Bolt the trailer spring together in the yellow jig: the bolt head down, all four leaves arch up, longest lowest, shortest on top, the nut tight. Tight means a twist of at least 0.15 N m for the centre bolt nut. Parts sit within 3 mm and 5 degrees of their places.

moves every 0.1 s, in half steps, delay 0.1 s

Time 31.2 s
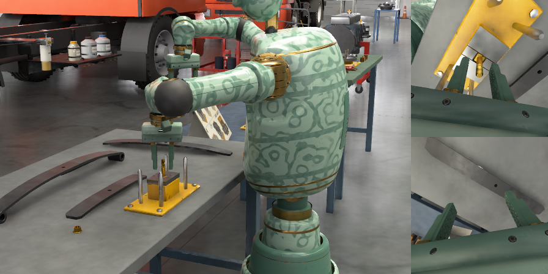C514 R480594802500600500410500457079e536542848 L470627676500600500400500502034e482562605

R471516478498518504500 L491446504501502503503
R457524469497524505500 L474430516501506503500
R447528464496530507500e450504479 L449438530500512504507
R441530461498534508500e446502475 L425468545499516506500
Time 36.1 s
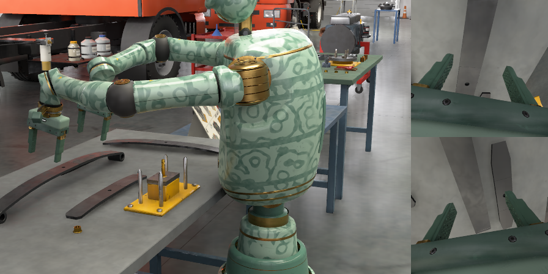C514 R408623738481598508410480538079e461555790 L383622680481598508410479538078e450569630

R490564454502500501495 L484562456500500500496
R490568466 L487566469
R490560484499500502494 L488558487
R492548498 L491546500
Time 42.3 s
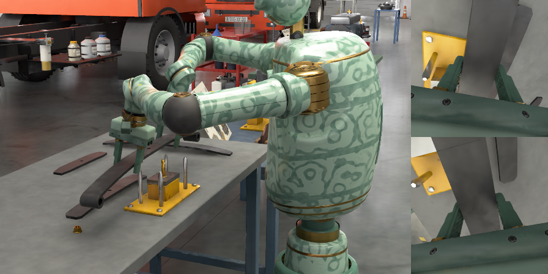C514 R477619707480598508410479538050e500551773 L452620649480598507409479536050e491567578

R545502482500500500500 L543502486
R522504491 L523504494
R511510497 L513510497
R504512497 L506512501
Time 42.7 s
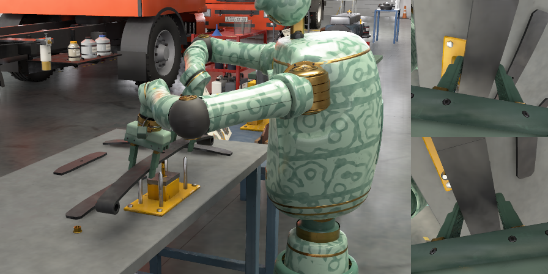C514 R483622705481598508410479538050e499553771 L457622647481598507409479536050e493568575

R503512499 L504510500500502500500
L504502500
hold
hold
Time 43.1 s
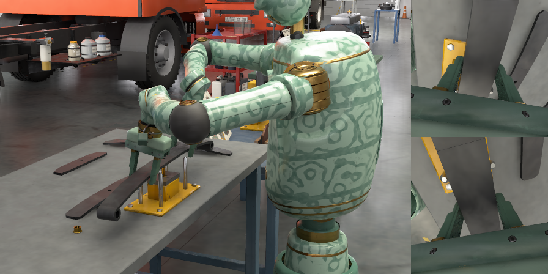C514 R483625705481598507410479538050e499555771 L457626647481598507409479536050e493570575

hold
R504492497
R503494499 L504492502
R503504499 L505504503
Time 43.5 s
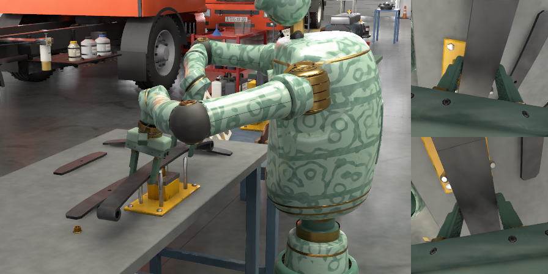C514 R483625705481598507410479538050e499555771 L457626647481598507409479536050e493570575

R503516499 L505516503
R504526497 L505526503
R504528497 L508528502
R504524497 L507524504
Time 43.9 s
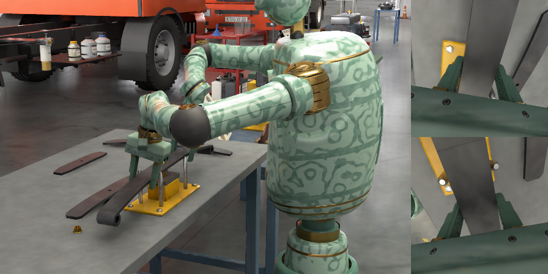C514 R482630705480598508410479538050e498558771 L457631647480598507409479536050e494573575

R504522497 L507522504
R502512496 L507512504
R502506496 L508506502
R504500497 L507500504
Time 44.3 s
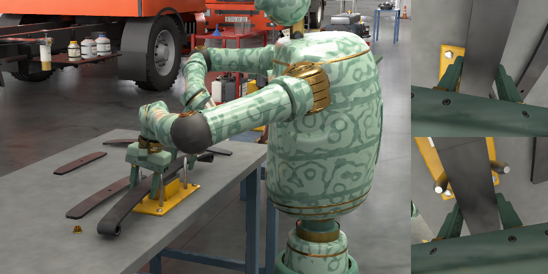C514 R483636705480598508410479538050e498561770 L457636647480598507409479536050e494576576

hold
hold
hold
R501504498501500498526 L507508504502500496526
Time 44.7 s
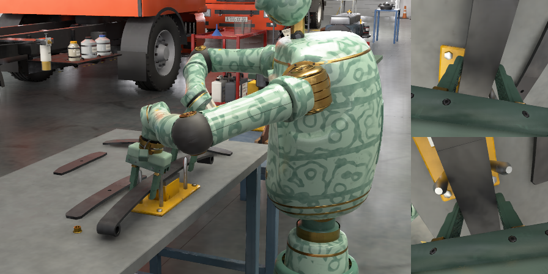C514 R483636705479598508410478538050e498561770 L457636647479598507409478536050e494576576

hold
hold
hold
R504488500 L503496499
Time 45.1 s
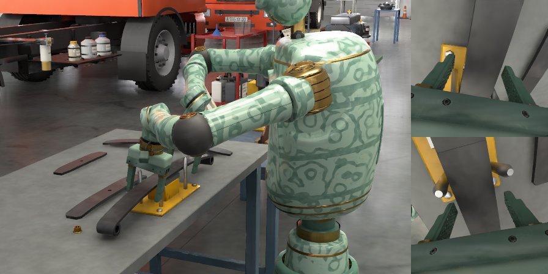C514 R482637705480598508410479538076e498562769 L458637648481598508409479536076e494577576

R503470499 L501488498
R501446503 L501478498
R500422509499502497500 L500468500
R497414528499510497500 L502460501
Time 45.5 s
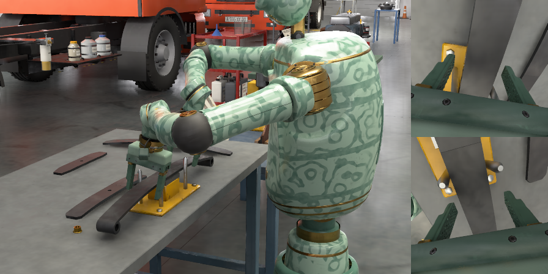C514 R482626705481598508410479539076e499556771 L458633648481598508409479536076e494575575

R494424555499522497500 L503454499
R490452576497532496500 L503448495
R489480588498536495500 L505444491
R487502592498536495500 L507444486499500497500
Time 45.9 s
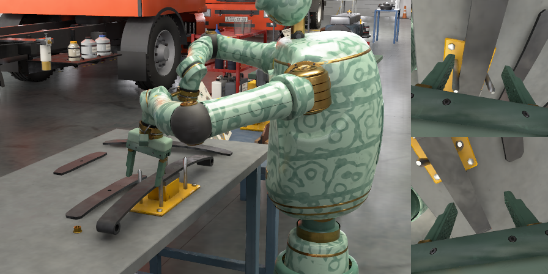C514 R480616719485598510419482556076e507550783 L458623647481598508409479536076e494568574

R487510592498536495500 L509446478497500496500
R488514590497538496500 L513450471498500495500
R489514593497538496500 L515454465498500495500
R489514593497536496500 L518460460498500495500
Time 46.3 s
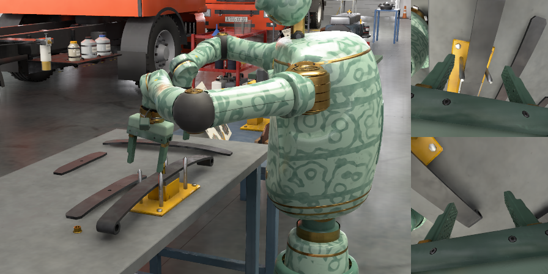C514 R477619738491599510436486576076e518553794 L461613641483598507409482536076e496561569

R488514590497536496500 L521466455496500494500
R488514590496538498500 L523470451497500492500
R487514588496536498500 L523476451497500492500
R486514589496536498500 L522478448497500492500
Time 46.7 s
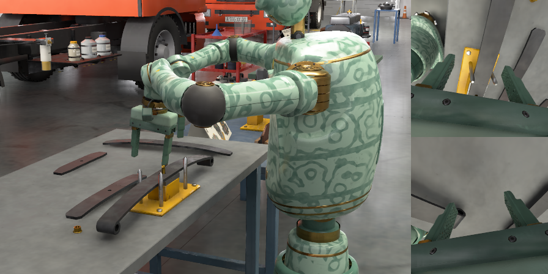C514 R474622757496600509458490590076e528556801 L465606631488599506408487537076e501557562

R485514591496536498500 L523478447496500491500
R488512590496538498500 L524478449496500491500
R489512588496538498500 L524478449497500492500
R486514589497536501500 L524478449497500492500
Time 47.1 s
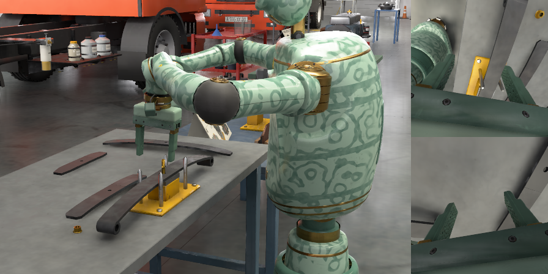C514 R471625776500600506484494598076e535558805 L470602621493600504407493537076e508554555

R486514589497536501500 L524478449497500492500
R486514589496536500500 L522478453496500494500
R484514588495536502500 L517480457496500494500
R485514587496536503500 L516484463496500494503
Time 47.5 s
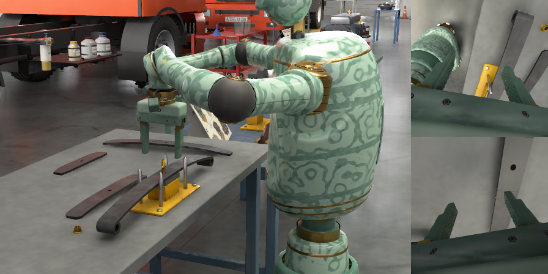C514 R467628795501600502510497599076e537560806 L474598611498600502407497537076e515552550

R487512579497532501500 L513488471498500495500
R489508562497526501500 L511492479
R492504543499518502500 L508494484499498497500
R497502523501510503500 L505496491
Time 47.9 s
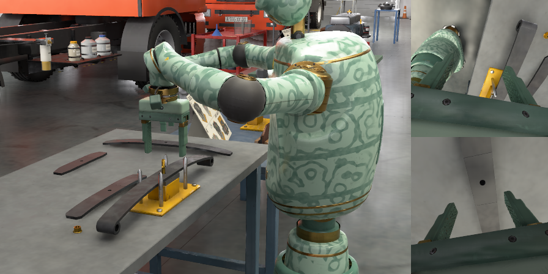C514 R465630809501600500530500595076e535561805 L477596606501600501407500537079e519552547

R499502511
L501498498
hold
R501498498
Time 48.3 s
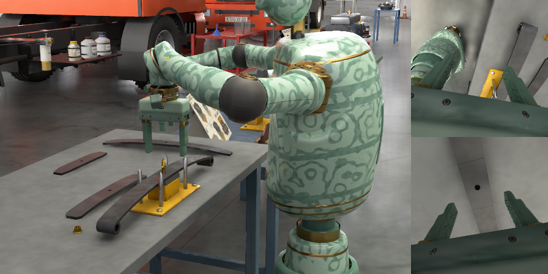C514 R465631809501600500531500595076e535562805 L477596605501600501407501537079e519552547

hold
R500502500500500500497
R498518499
R494536499500500500495
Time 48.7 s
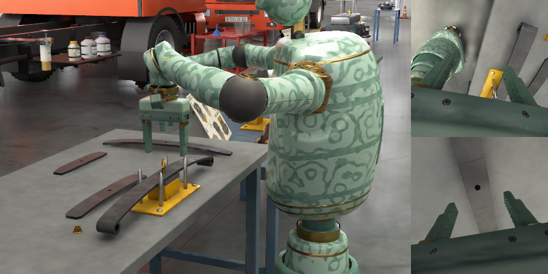C514 R464632809501600500531500595073e535562805 L477595605501600501407500536079e519552547

R493550501
R494556499499500502500e484516492
R496548498
R500534500
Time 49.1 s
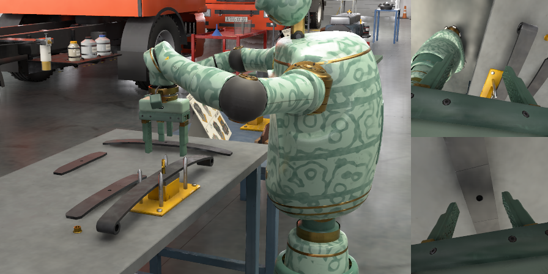C514 R463643809500600500531500595070e532566803 L477596605501600501407501537079e519552547

R500516500
R500504500500500500497
R502500501500500500497
R502500501500500500460
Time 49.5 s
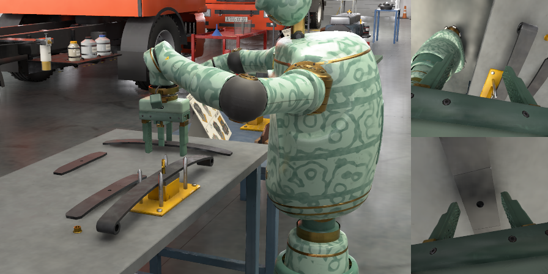C514 R463645809500600500531500595067e531567803 L477595605501600501407500537079e519552547

R502498501500500500460
R501498498500500500490
R501498498500500500490
R501498498500500500490
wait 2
R501478498
R502454496
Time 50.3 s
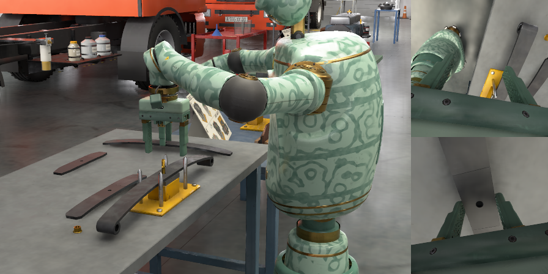C514 R463645809501600500531500595050e531566803 L476596605501600501407501536079e519552547

R503420481499494502500
R505394455501488503500
R511410425501478503500
R514438402499470502500
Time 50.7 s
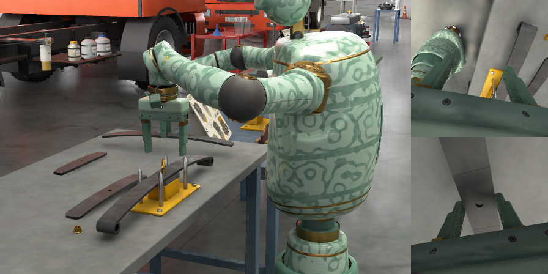C514 R464632804501600500525499597050e536560805 L477595606501600501407501536079e519552547

R516462389499466502500
R517466387500466500500
R519466384500466500500
R519466384500466500500
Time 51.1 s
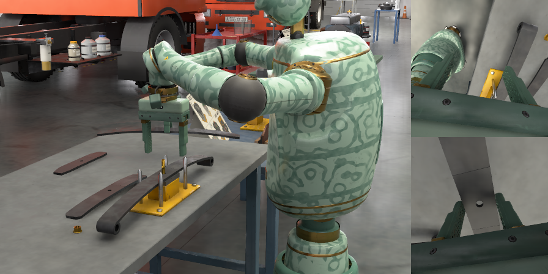C514 R468626782500600501501499600050e535559805 L476596606501600501407501536079e519552547

R518466381499464502500
R518468386499464502500e464484482
R518466386499466502500e456482475
R520466387500466500500e450484470
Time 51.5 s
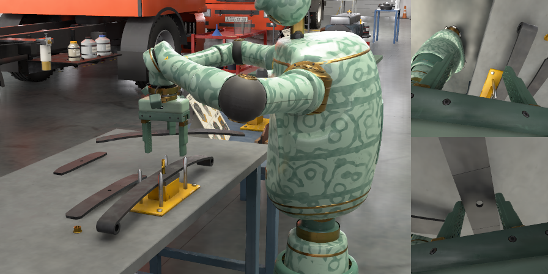C514 R472622758500600500475500597050e528557801 L476596606501600501407501536079e519552547

R520468387500464500500e443486462
R520470387499464502500e441484457 L503500499
R519470393499468502500e444486456
R518470404499470502500e448486456
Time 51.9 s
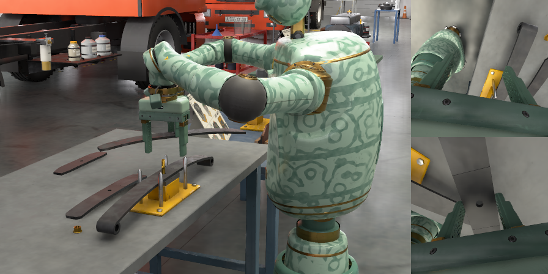C514 R477618735500600501452499588050e517555793 L476596605501600501407501536079e519552547

R515476427500476500500e460488464
R508480453499486502500e475488474
R505484478e488492485
R502486492500498500500e496496495
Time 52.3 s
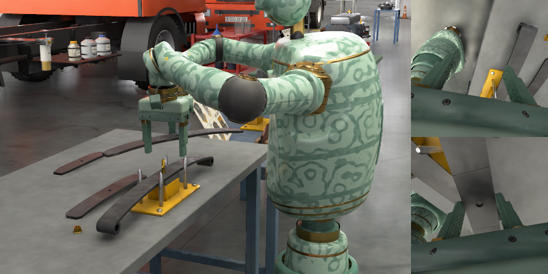C514 R479616722499600500440499580050e510553787 L476596605501600501407501537079e519552547

Re497496496
hold
B500500501
B501498508
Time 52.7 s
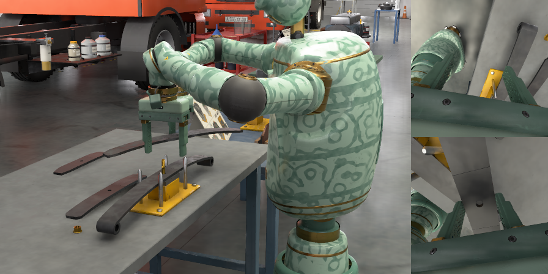C514 R479616722500600501440500580050e510554787 L476596605501600501407501537079e519552547

B502495520
B504491535
B505487548
B506484560
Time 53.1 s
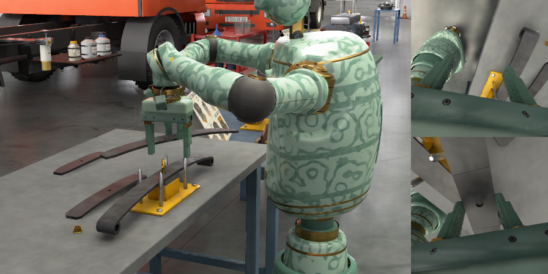C514 R475616717500600501434500575050e498554783 L481596601501600501404501530079e530552545

B508482568
B509480575
B509480576
B508481575
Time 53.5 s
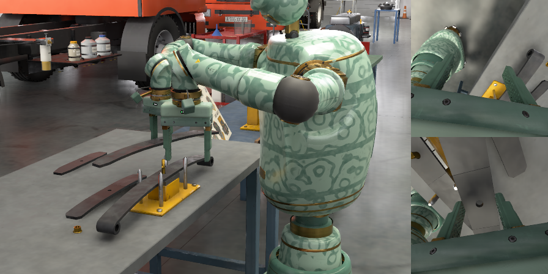C514 R465616702500600501420500561050e474554771 L494596589501600501401501510079e554552545

B508482570
B507484562
B506486551
B504489539
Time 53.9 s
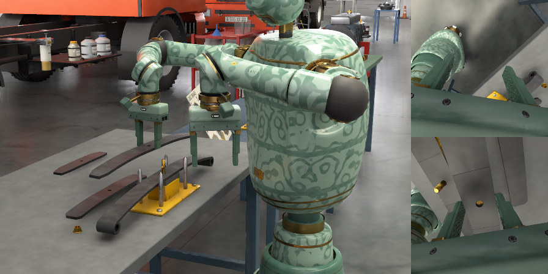C514 R458616686500600501410500544050e455554757 L508596581500600501400501491079e574552549

B502494524
hold
hold
hold
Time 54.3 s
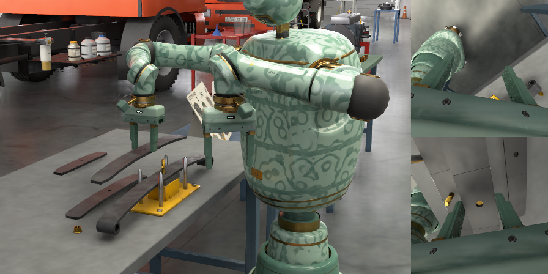C514 R457616681500600501408500539050e451554753 L513596579500600501401501485079e579552550

hold
R519490494
R537490485
R554490478
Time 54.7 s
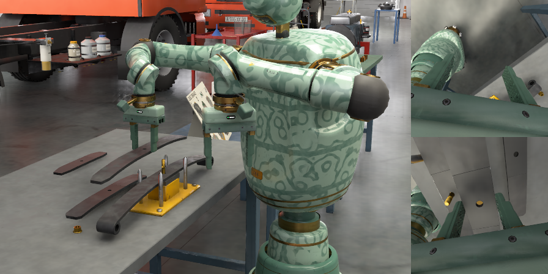C514 R459616681500600500408500540050e451554751 L513596579500600501401501485079e579552550

R557490475
R551492479
R535492484
R517498493
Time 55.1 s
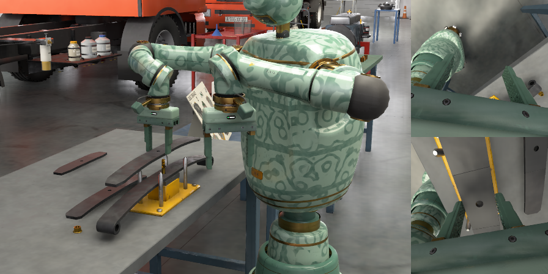C514 R470616676500600501408499540050e450555745 L513596579500600501401501485079e579552550

R507506499
R502510501
R502510501
R502516501
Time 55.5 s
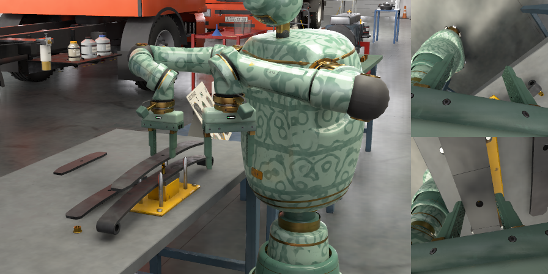C514 R470620675500600500408500539050e450557744 L513596579500600501401501485079e579552550

R502526501
R502528501
R502526501
R501520503
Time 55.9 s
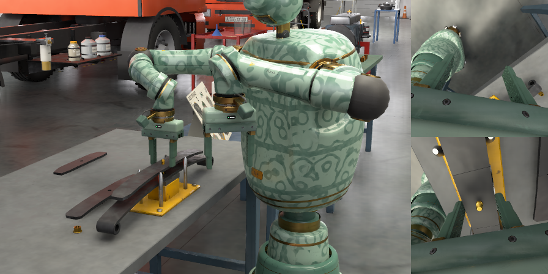C514 R471627675500600500408500539050e450562744 L513596579500600501401501485079e579552550

R501510503
R500498500
hold
hold
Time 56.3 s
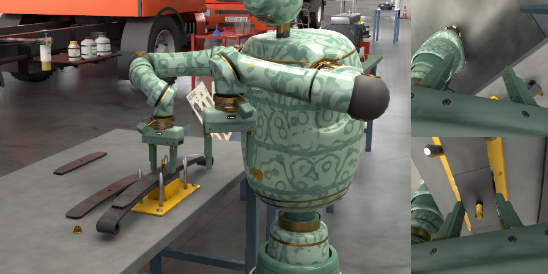C514 R471630675500600500408500539050e450563744 L513596579500600501401500485079e579552550

hold
R499504502500500500518
hold
hold
R502500501
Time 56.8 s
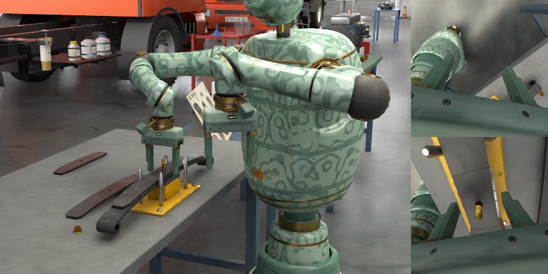C514 R470630675500600500408500539068e450563744 L513596579500600501401501485079e579552550

R504490502
R502470501
R495446502
R485424503
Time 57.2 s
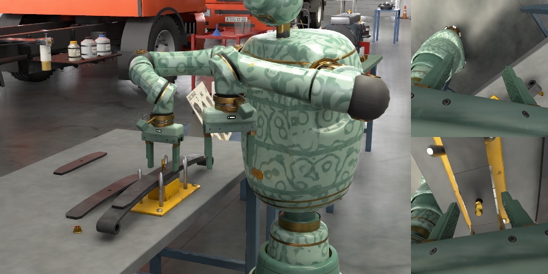C514 R470623676500600500408500539068e450560744 L513596579500600501401501485079e579552550

R461424510500500500503
R431442516
R410476522500500500503
R402508524
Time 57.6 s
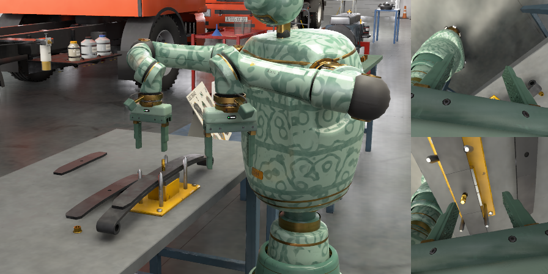C514 R457613678500600500408500539072e451553750 L513596579500600501401500485079e579552550

R405536523
R412556523501498503500
R421566518501498503503
R434566516
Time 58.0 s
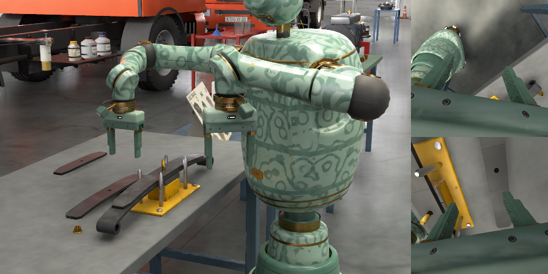C514 R439623682500600500408500538075e451557753 L513596579500600501401500485079e579552550

R449558512
R466542510
R481526506
hold
